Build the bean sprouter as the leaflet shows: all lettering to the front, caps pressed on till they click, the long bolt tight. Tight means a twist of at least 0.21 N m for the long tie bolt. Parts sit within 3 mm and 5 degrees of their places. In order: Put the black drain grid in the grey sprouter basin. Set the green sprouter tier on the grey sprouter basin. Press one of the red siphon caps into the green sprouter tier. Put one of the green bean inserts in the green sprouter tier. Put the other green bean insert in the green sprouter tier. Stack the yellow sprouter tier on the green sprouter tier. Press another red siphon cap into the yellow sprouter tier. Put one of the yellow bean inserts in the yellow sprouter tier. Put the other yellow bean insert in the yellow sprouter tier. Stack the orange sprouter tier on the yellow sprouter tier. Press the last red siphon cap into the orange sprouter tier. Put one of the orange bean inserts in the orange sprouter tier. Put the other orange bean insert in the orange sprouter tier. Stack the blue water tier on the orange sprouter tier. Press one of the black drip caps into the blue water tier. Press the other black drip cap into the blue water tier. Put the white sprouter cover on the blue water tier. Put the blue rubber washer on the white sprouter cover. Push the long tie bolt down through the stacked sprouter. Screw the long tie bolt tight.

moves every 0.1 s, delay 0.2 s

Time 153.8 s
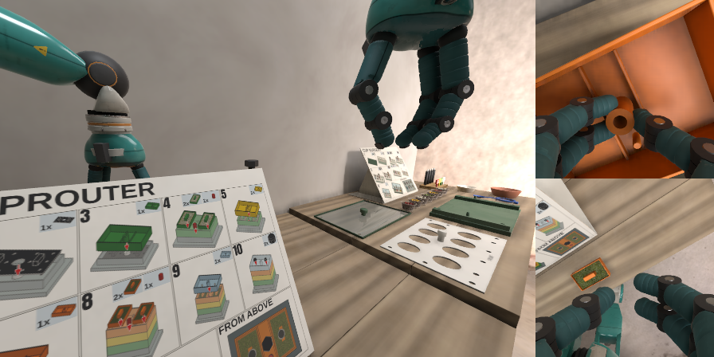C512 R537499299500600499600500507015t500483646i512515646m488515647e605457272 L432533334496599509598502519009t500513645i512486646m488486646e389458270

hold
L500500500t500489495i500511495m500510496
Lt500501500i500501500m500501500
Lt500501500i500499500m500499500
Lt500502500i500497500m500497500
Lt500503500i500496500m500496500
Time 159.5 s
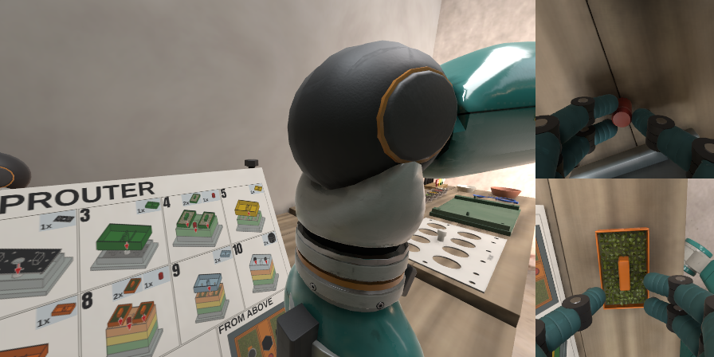C512 R513558273501600499552499414031t500475646i512523647m488523647e587489282 L400572314501600500477500597010t500514646i512487647m488487647e376468258

Lt500492497i500505498m500505498
Lt500489495i500506497m500507497
Lt500491496
Lt500491496i500508497m500508497
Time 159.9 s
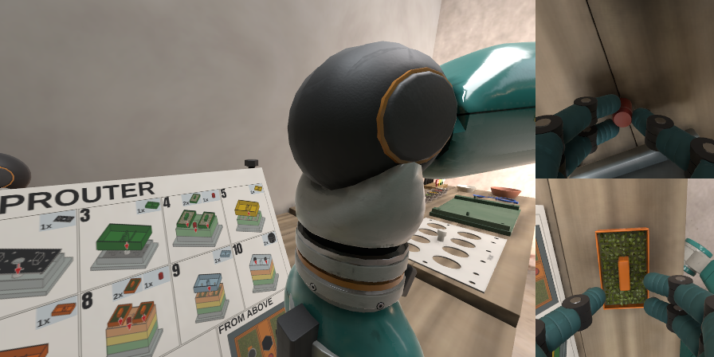C512 R513558273501600499552499414031t500475646i512523647m488523647e587489282 L400572314501600500477500597009t500514646i512488647m488488647e376468258

hold
hold
L500484500500504500500
L501467500500509500500
L501455501500513500500
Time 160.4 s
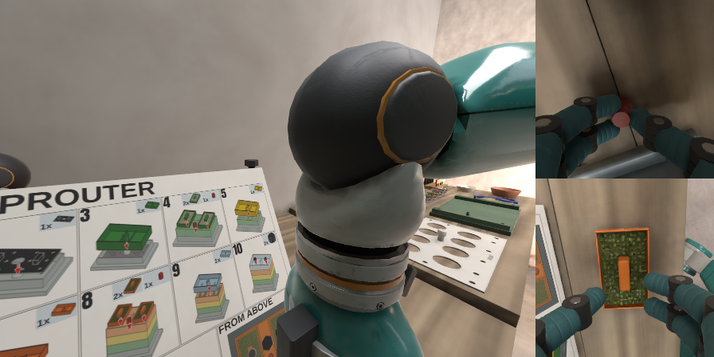C512 R513558273501600499552499414031t500475646i512523647m488523647e587489282 L400572314501600500477500597006t500512645i512489647m488489647e376468258

L501452500499516500500
L502448501499518500500e498478489
L503446501499518500500
L503445501499518500500
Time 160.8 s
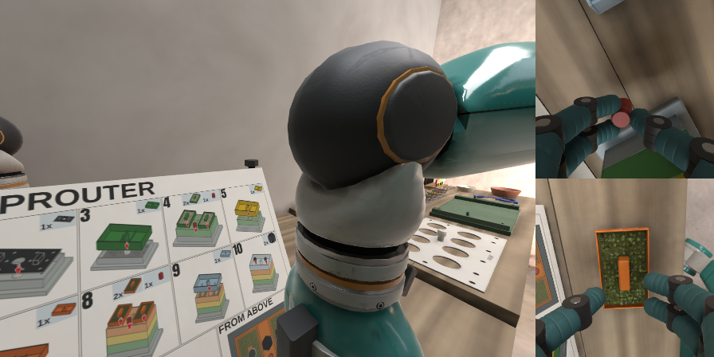C512 R513558273501600499552499414031t500475646i512523647m488523647e587489282 L400555314501600500495500600006t500512645i512489647m488489647e373461253

L504447501499519500500
L506446502499519500500
L507445503499518501500
L509446504499518501500
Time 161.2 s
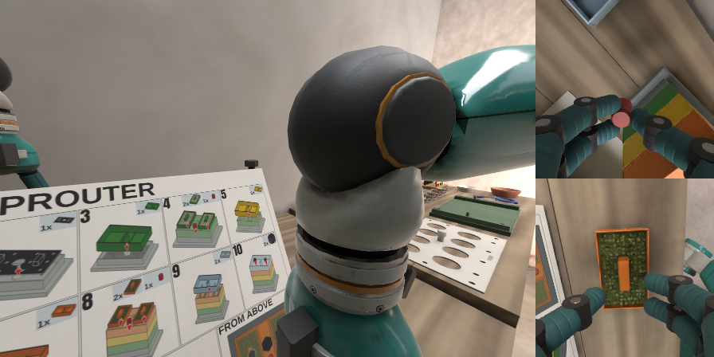C512 R513559273501600499552499414031t500475646i512523647m488523647e587489282 L401531315501600499523500597006t500512645i512489647m488489647e373454248

L512447505499519500500
L519451507499519500500e512485512
L527458510499518500500
L537480514499518501500
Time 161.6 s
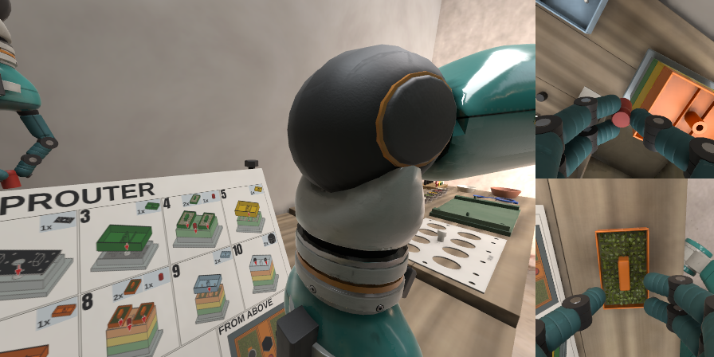C512 R513559273501600499552499414031t500475646i512523647m488523647e587489282 L405508316500600499549501587006t500512645i512489647m488489647e374449248

L543505516499518501500
L541525516500519500500
L536536514500518500500
L531541511500517500500e516511523
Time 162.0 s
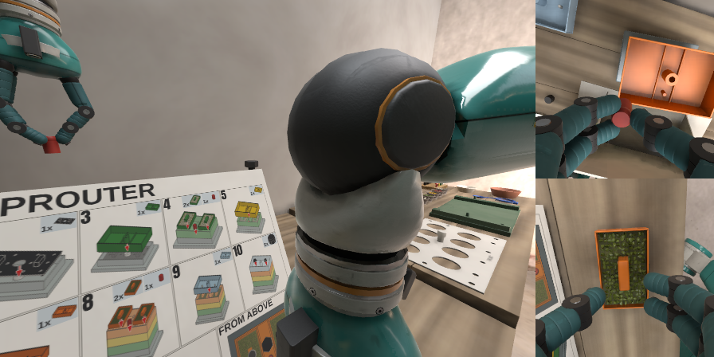C512 R513559273501600499552499414031t500475646i512523647m488523647e587490281 L420499321498600497571503570006t500512645i512489647m488489647e382445258

L526541509500517500500
L519534507500513500500
L512523505501509500500
L505512502501505500500
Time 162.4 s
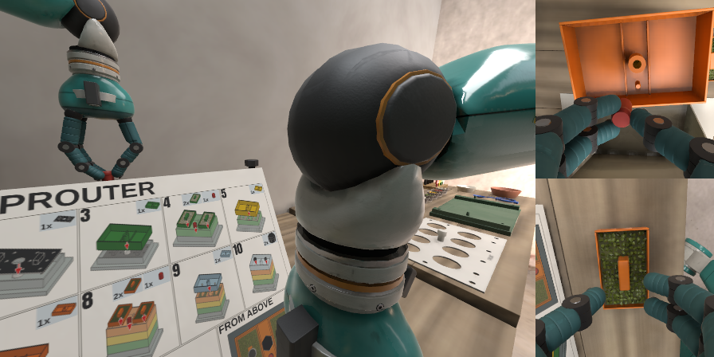C512 R513559273501600499552499414031t500475646i512523647m488523647e587490282 L433513326498600497585503552006t500512645i512489647m488489647e389450268

L501504500
hold
hold
L499504500
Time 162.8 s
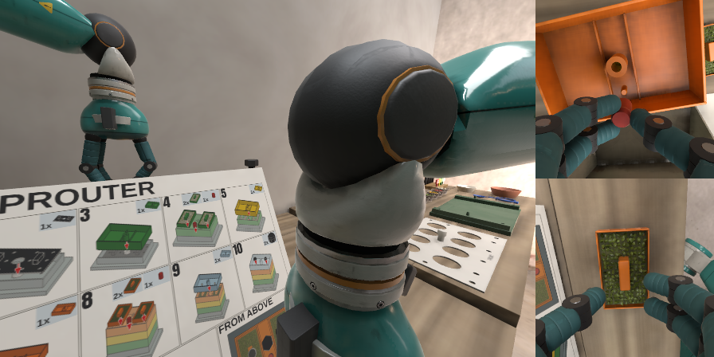C512 R513558273501600499552499414031t500475646i512523647m488523647e587489282 L437521328497600498591504542006t500512645i512489647m488489647e391452271

L499508499
L499510499
L499510500
L500515500499500500500
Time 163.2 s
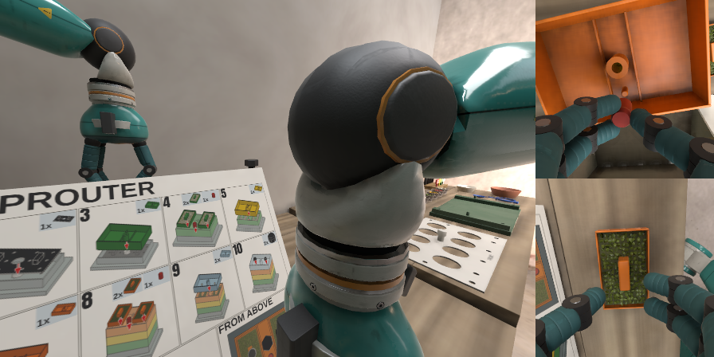C512 R513558273501600499552499414031t500475646i512523647m488523647e587489282 L437523327497600498591503542006t500512645i512489647m488489647e391453271

L500519500
L500517500
L501513500
L501511500
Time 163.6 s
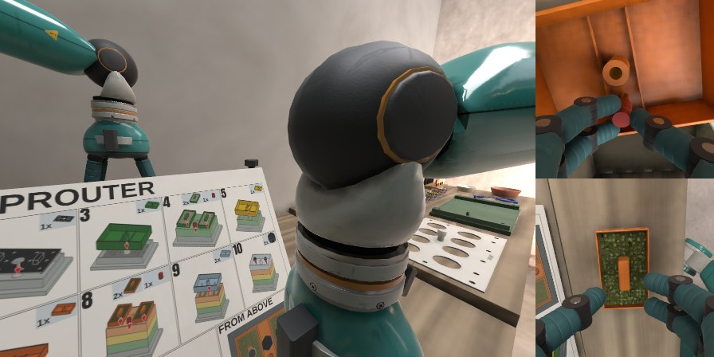C512 R513558273501600499552499414031t500475646i512523647m488523647e587489282 L436529327497600497591504542006t500512645i512489647m488489647e391456272

L500509500
L499505500
hold
hold
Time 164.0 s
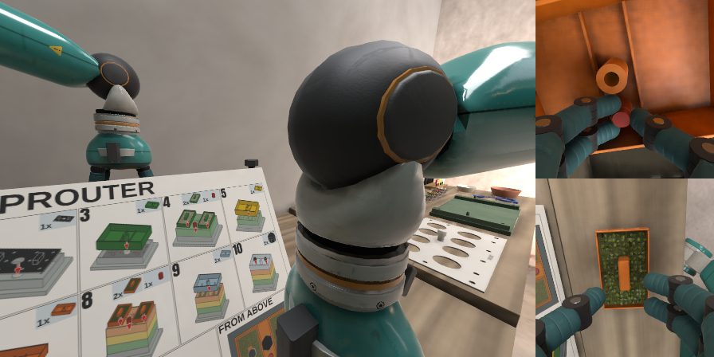C512 R513558273501600499552499414031t500475646i512523647m488523647e587489282 L437534328497600497591504542006t500512645i512489647m488489647e391458273

hold
L500502500t500486494i500513495m500512495
L500504500t500478488i500519491m500519491
L500506500t500476487i500520490
L500506500
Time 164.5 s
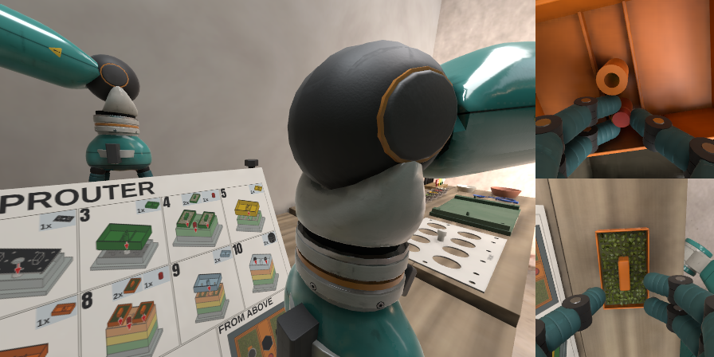C512 R513558273501600499552499414031t500475646i512523647m488523647e587489282 L437535328497600498591504542006t500512645i512489647m488489646e391458273

L500507500t500477488
L500509499
hold
hold
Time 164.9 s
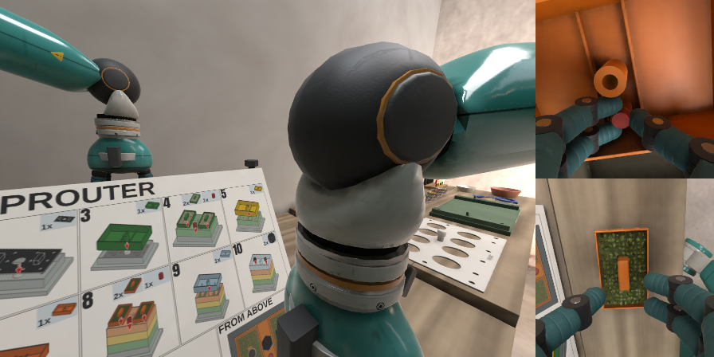C512 R513558273501600499552499414031t500475646i512523647m488523647e587489282 L437536328497600498591504542004t500511644i512490646m488491646e391459273

L499503499
L499500499
L500499499
hold
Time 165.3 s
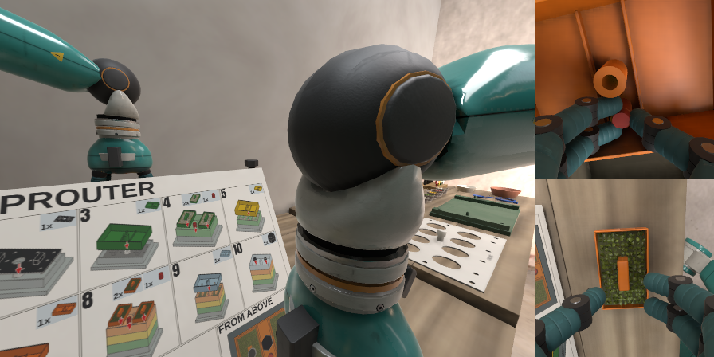C512 R513559273501600499552499414031t500475646i512523647m488523647e587489282 L437536328497600498591504542004t500511644i512490646m488491646e391459273

hold
L500500500
hold
Lt500482492i500515494m500513495
Lt500494497i500505498m500505498
Lt500501500i500499500m500499500
Lt500502500i500498500m500498500
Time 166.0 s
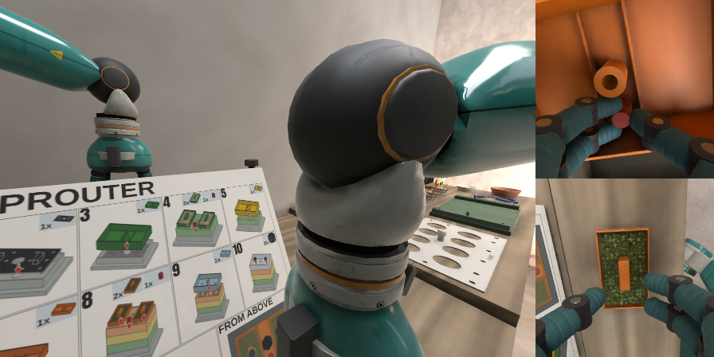C512 R513558273501600499552499414031t500475646i512523647m488523647e587489282 L437535328497600498591504542005t500512645i512489646m488490646e391459273

Lt500503500i500497500m500497500
Lt500503500i500497500m500497500
hold
Li500498499m500498499
hold
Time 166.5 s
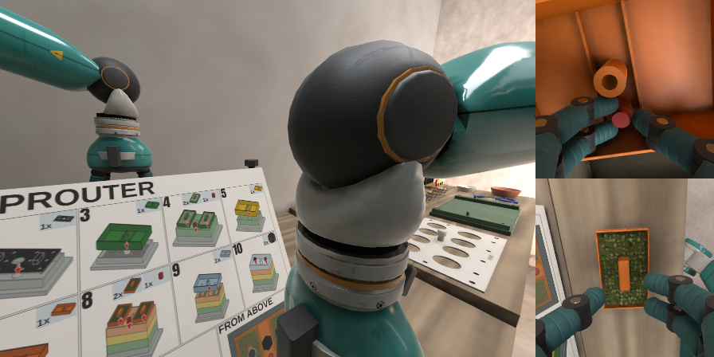C512 R513558273501600499552499414031t500475646i512523647m488523647e587489282 L437535328497600498591504542013t500516645i512486646m488486646e391459273

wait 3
L500489500m500501501
L500477500e500487496
L504469503500499500500i500499501m500499501
L510467508500497500500t500505500i500495501m500495500
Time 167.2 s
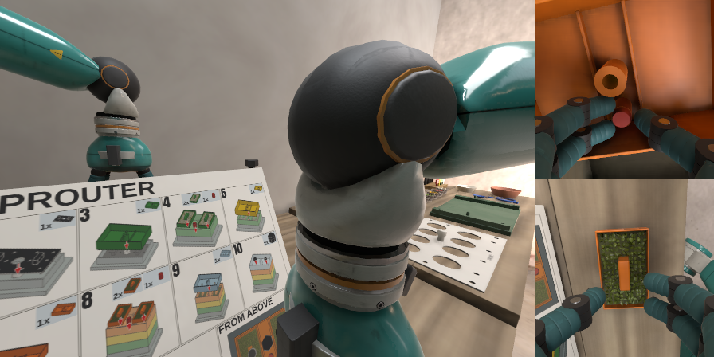C512 R513558273501600499552499414031t500475646i512523647m488523647e587489282 L437534328497600497591504542015t500516645i512484646m488485646e391458273

L519467517500496499500t500508500i500493501m500492500
L528468525501495499500m500493500
L535475530501494500500i500496500
L539483532500494500500
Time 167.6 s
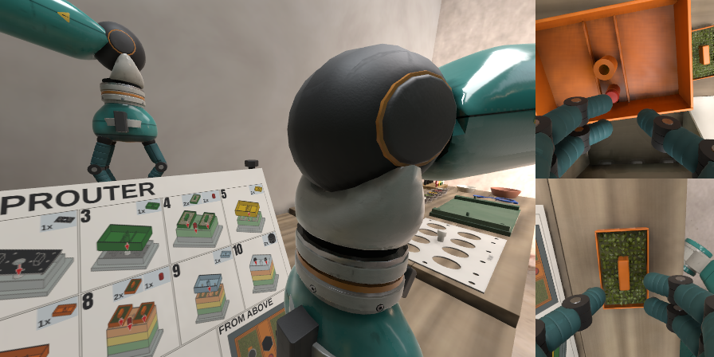C512 R513559273501600499552499414031t500475646i512523647m488523647e587489282 L441520331498600498589503545022t500520645i512481646m488481646e395453274

L538501532500494499500m500499500
L535518530501494499500
L527536524501494500500
L519545517502495500500
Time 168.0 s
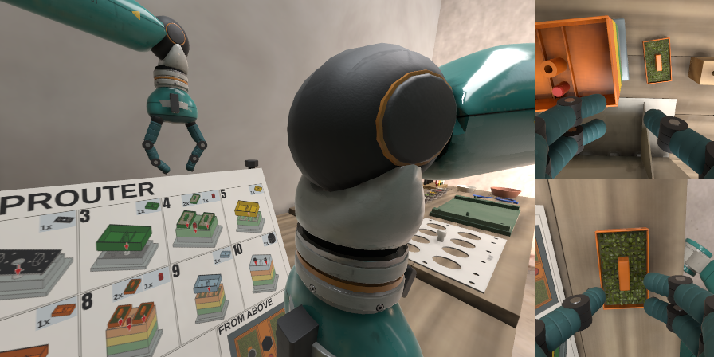C512 R513559273501600499552499414031t500475646i512523647m488523647e587489282 L457513345499600498585502553030t500524645i512477647m488477646e413453284

L512552511501495500500
L508553508501494499500
L506554505501494499500
L504551504502494499500
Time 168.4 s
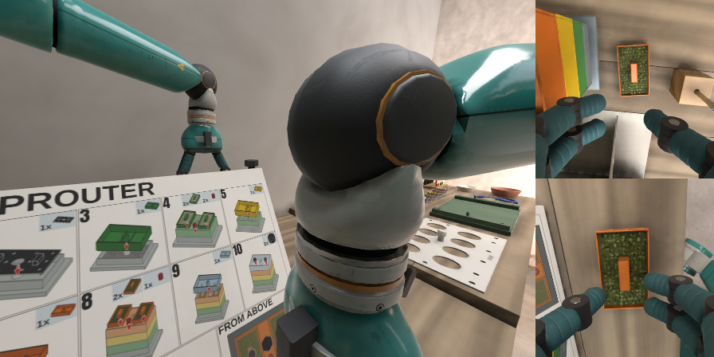C512 R513559273501600499552499414031t500475646i512523647m488523647e587489282 L466531352499600499580501559031t500524645i512477647m488477646e426464290

L502544502501495500500
L501534501501497500500
L501519500
hold
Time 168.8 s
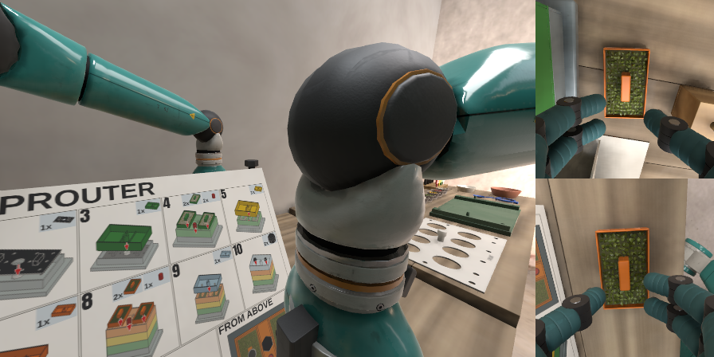C512 R513559273501600499552499414031t500475646i512523647m488523647e587489282 L468552354500600500575500566031t500524645i512477647m488477646e430476292

L500500500
L500500500500499500500
hold
hold
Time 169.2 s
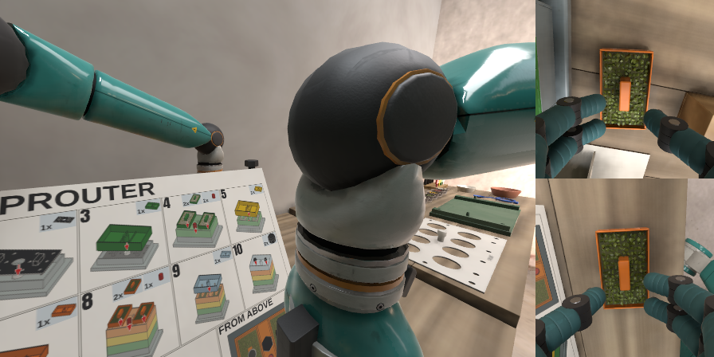C512 R513559273501600499552499414031t500475646i512523647m488523647e587489282 L468557354501600500574499567031t500524645i512477647m488477646e431479292

L500505500500501500500
L500511501
L500515500
L500514500t500497500i500504500m500504500
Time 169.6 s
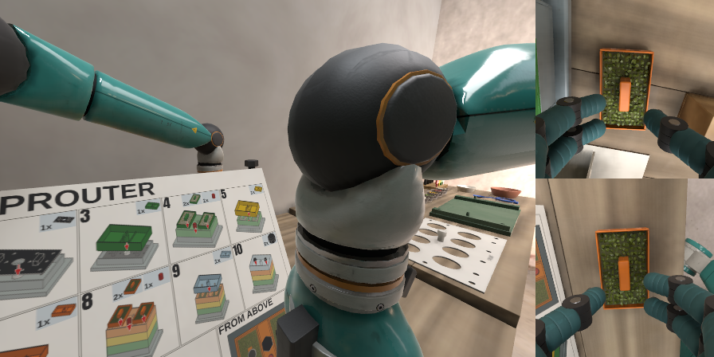C512 R513559273501600499552499414031t500475646i512523647m488523647e587489282 L468558354501600500574499567031t500524645i512477647m488477646e431480292

L500515500t500496500i500505500m500505500
L500516500i500505500
L500514500t500496500i500505500m500505500
L500511500t500496500i500505500m500505500
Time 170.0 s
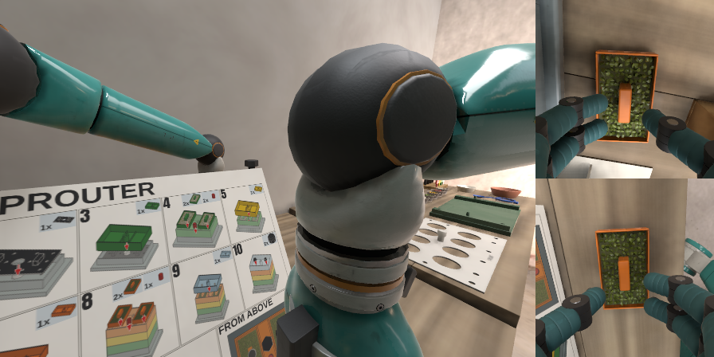C512 R513559273501600499552499414031t500475646i512523647m488523647e587489282 L468564355501600500574499567026t500522645i512479647m488479647e433484292

L500506500t500496500i500505500m500505500
L500503500t500496500i500505500m500505500
Lt500496500i500505500m500505500
Lt500496500i500505500m500505500
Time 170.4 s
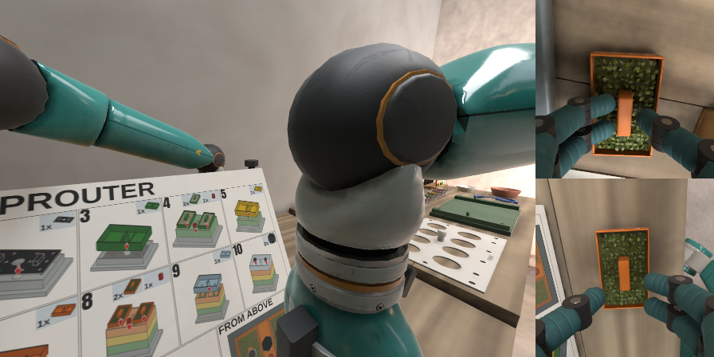C512 R513559273501600499552499414031t500475646i512523647m488523647e587489282 L468569355501600500574499567017t500518645i512484647m488484647e435487291

Lt500499500i500502500m500502500
Lt500496498i500504498m500503498
Lt500491496i500507497m500507497
Lt500487494i500510495m500510495
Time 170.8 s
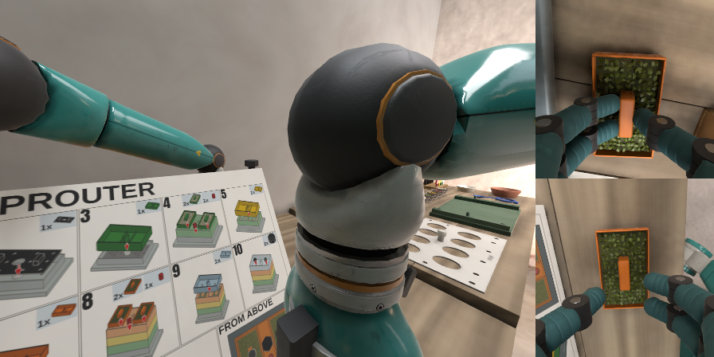C512 R513559273501600499552499414031t500475646i512523647m488523647e587489282 L468569355501600500574499567010t500515645i512488647m488488647e435487291

hold
Lt500487495i500510496m500510496
hold
hold
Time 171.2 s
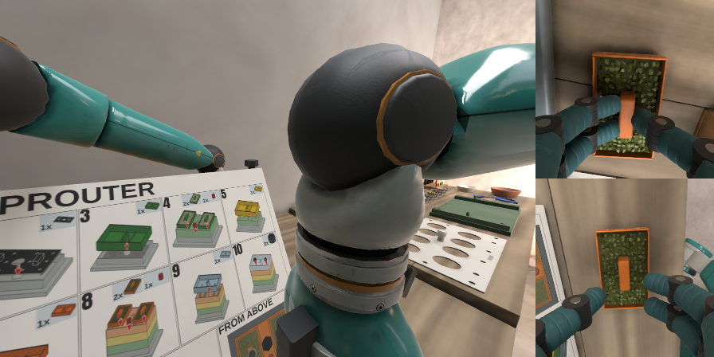C512 R513559273501600499552499414031t500475646i512523647m488523647e587489282 L468569355501600500574499567007t500514645i512490646m488489646e435487291

L500487500t500488495
L499473501
L497459502500501500500e490471502
L495453502
L492448505500501500500
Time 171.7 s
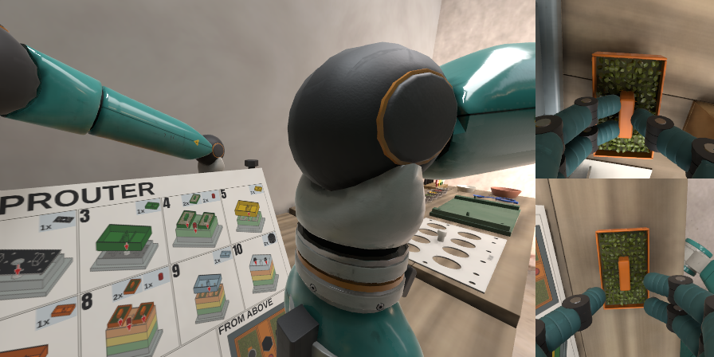C512 R513558273501600499552499414031t500475646i512523647m488523647e587489281 L468564355501600501574499567007t500513645i512489646m488489646e433483291

L489448507500501500500
L485450508499502500500
L480451509
L475454508
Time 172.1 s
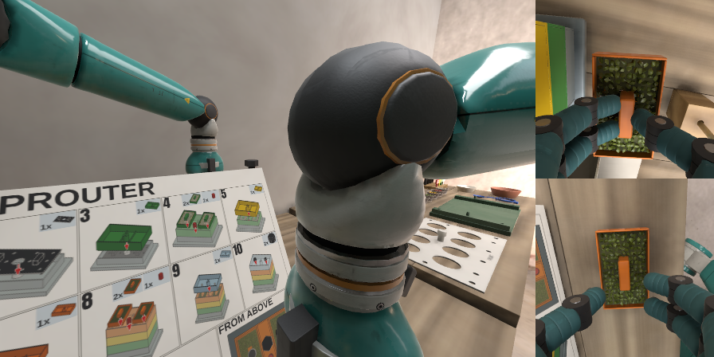C512 R513558273501600499552499414031t500475646i512523647m488523647e587489282 L464540357500600501576499565007t500513645i512489646m488489646e429471291

L470457505500501500500
L466465494
L464473481500501501500
L470487468500501501500
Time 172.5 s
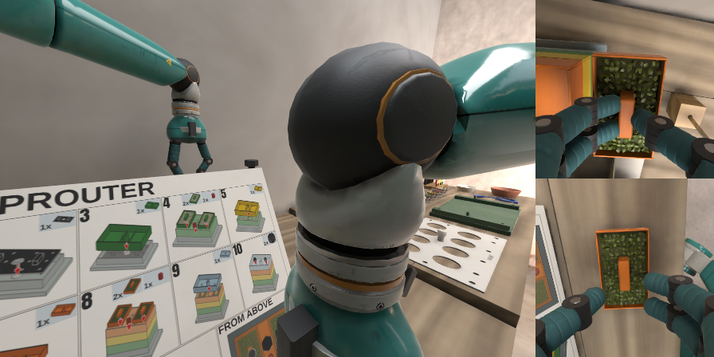C512 R513558273501600499552499414031t500475646i512523647m488523647e587489282 L453521360501600500577499564007t500513645i512489646m488489646e425462290

L480499461
L490507467499501500500
L496510479
L499508490
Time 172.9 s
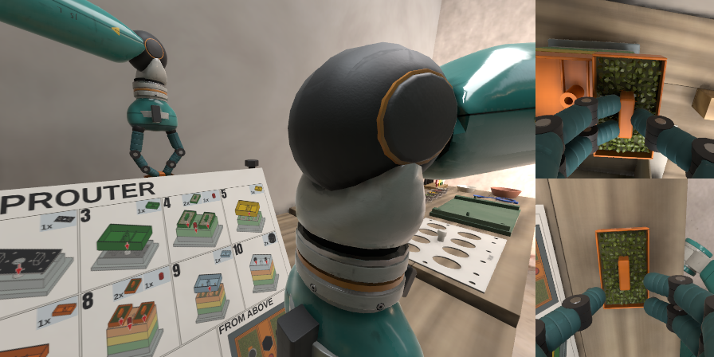C512 R513558273501600499552499414031t500475646i512523647m488523647e587489282 L441517346500600501578500563007t500513645i512489646m488489646e406455282

hold
hold
hold
L500503499
L499507499
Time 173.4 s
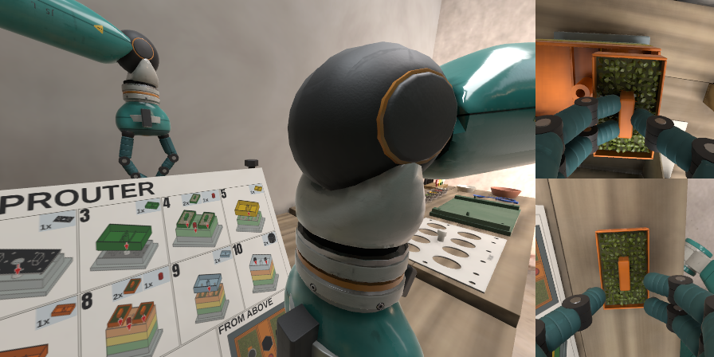C512 R513558273501600499552499414031t500475646i512523647m488523647e587489282 L441519342500600500578500563007t500513645i512489646m488489646e401455279

L499510499
L499511500
L500516500e502503502
L500521500
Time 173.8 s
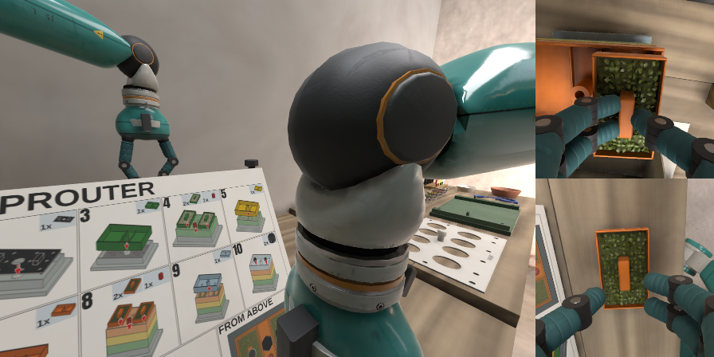C512 R513558273501600499552499414031t500475646i512523647m488523647e587489282 L441522342500600499578500563007t500513645i512489646m488489646e400456279

L500519500
L500515499
L500511500500500501500
L500509500
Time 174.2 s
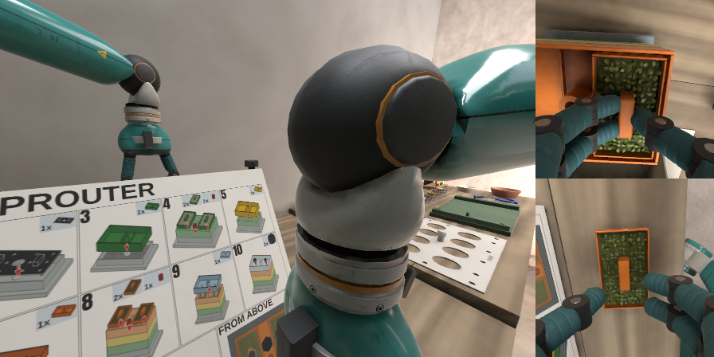C512 R513559273501600499552499414031t500475646i512523647m488523647e587489281 L440530342500600499578501563007t500513645i512489646m488489646e400458279

L501506500
hold
hold
Lt500491496i500508497m500507497
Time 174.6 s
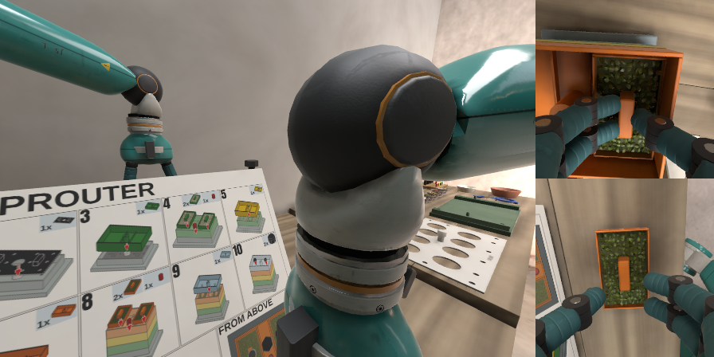C512 R513559273501600499552499414031t500475646i512523647m488523647e587489281 L440533342499600499578501563007t500513645i512489646m488489646e401460280

Lt500497499i500503499m500503499
Lt500501500i500499500m500499500
Lt500502500i500498500m500498500
Lt500502500i500498500m500498500
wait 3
R500506501 L500491500t500502500
R500512501 L500480500
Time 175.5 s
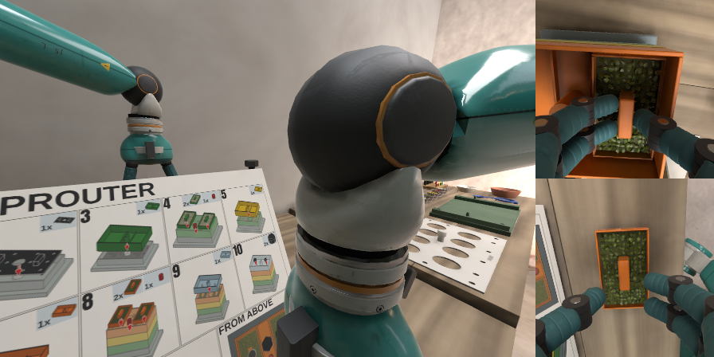C512 R513559273501600499552499414031t500475646i512523647m488523647e587489281 L440533342499600499578501563011t500515645i512487646m488487646e401460280

R500514500 L500470500t500501500i500498500m500498500
R500514500t500505500i500496500m500496500 L500466498500500499500t500499500
R500515500t500506500i500495500m500495500 L499459497t500499501i500498500
R500516500t500506500i500495500m500495500 L499456495t500500501
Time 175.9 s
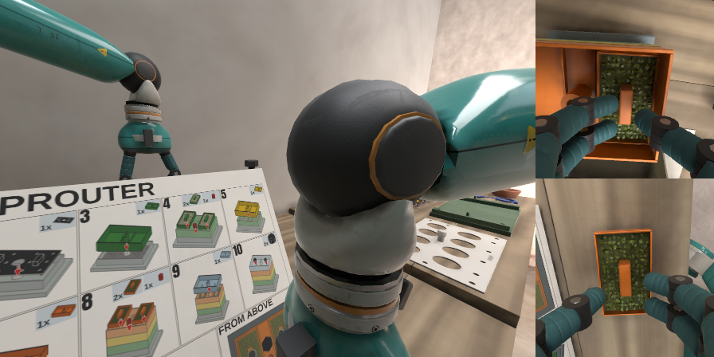C512 R513563273501600499552499415031t500475646i512523647m488523647e587492281 L440526341499600499578501563014t500517645i512486646m488486646e401457279

R500514500501499501500t500506500i500495500m500495500 L500456494
R500511500t500506500i500495500m500495500 L500461494500500499500
R500506500500500500500t500506500i500495500m500495500 L499471494
Rt500506500i500495500m500495500 L499480495
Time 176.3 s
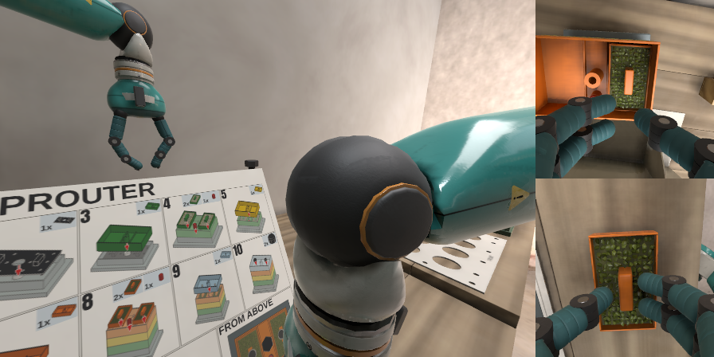C512 R513569273500600500552500415018t500482646i512518647m488518647e586496280 L440508340500600500578500563015t500517646i512485647m488485646e400450276

R500500500t500506500i500495500m500495500 L500490497
Rt500503499i500498499m500498499
Rt500508496i500494497m500494497
Rt500513493i500490495m500490495
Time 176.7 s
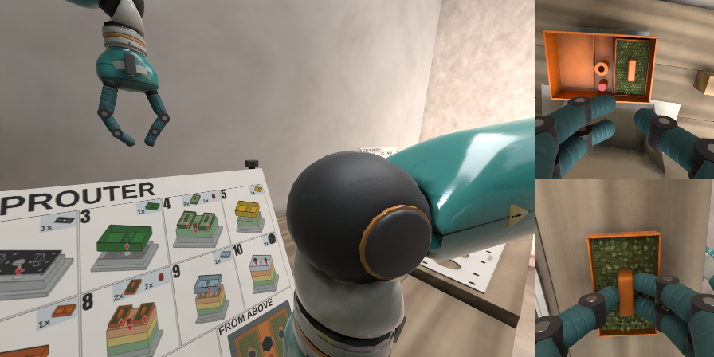C512 R513571273500600500552500415009t500488646i512514647m488514647e586497280 L440499337501600500578499563015t500517646i512485647m488485646e399446274

Rt500514493i500489496m500489496
R500500500i500489496m500489496
hold
hold
R499488503500497500500
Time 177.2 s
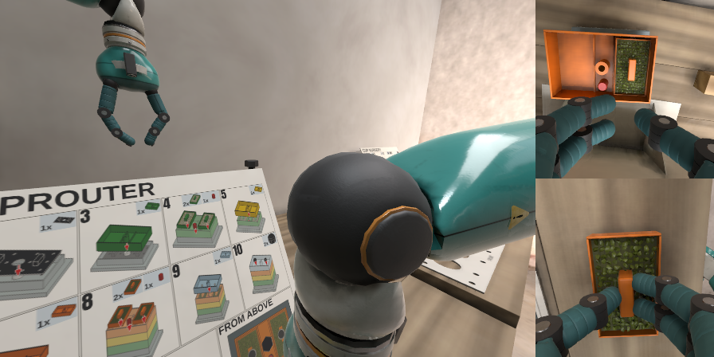C512 R513571273500600500552500415007t500489645i512513646m488513646e586497280 L440499337501600500578499563015t500517646i512485647m488485646e399446274

R499474508500493500500
R498461515500488500500
R497454520500484500500
R496450524500482500500
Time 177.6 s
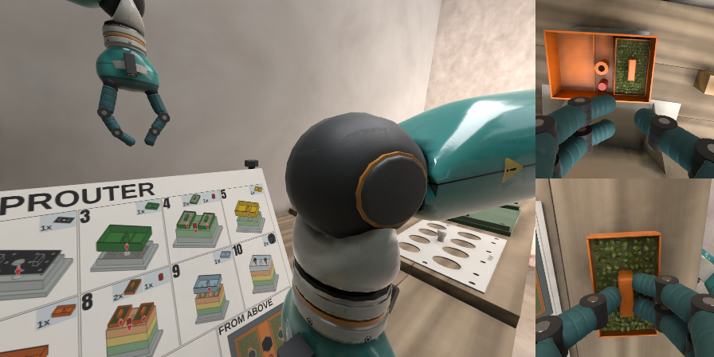C512 R513565275500600500556500417007t500489645i512513646m488513646e586493281 L440499337501600500578499563015t500517646i512485647m488485646e399446274

R496449526500482500500
R496449527500482500500
R496449527500482500500
R496450527500482499500
